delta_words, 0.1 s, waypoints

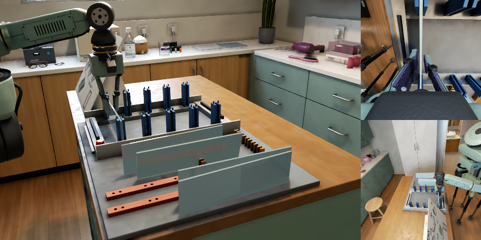R -206 303 887, 0 100 0, 93 0 37, 14. Base. Camera 405, -1 37 93, 100 3 0

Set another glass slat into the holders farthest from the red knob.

R right 10 up 40 near 10 tipaway 0 open 4 B499500500
